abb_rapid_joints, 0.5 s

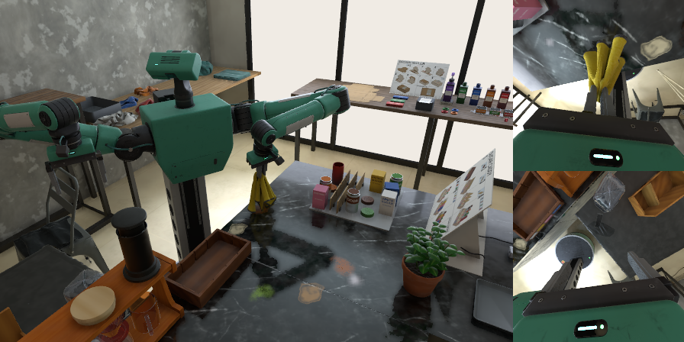R joints 6 114 21 117 -56 101 -147, 383 -429 356, 0 0 -100, 0 -100 0, 110. L joints 112 46 -101 132 -59 91 -97, 341 179 182, -29 9 -95, -2 -100 -9, 8. Torso joints 670. Base. Camera 1383 -400 863, -77 41 -49, 49 87 -3
T_ROB_R: MoveAbsJ [6.1,114.0,21.0,116.6,-55.7,101.5,-146.6], vmax, fine, tool0;
T_ROB_R: g_MoveTo 110.0;
T_ROB_L: MoveAbsJ [112.0,46.1,-100.7,132.4,-59.1,91.2,-96.8], vmax, fine, tool0;
T_ROB_L: g_MoveTo 8.2;
Set_torso [669.8];
Set_base [0.0,0.0,0.0];

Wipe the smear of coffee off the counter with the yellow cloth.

T_ROB_L: MoveAbsJ [109.6,45.2,-101.6,135.4,-59.8,89.0,-93.6], vmax, fine, tool0;
T_ROB_L: g_MoveTo 4.1;
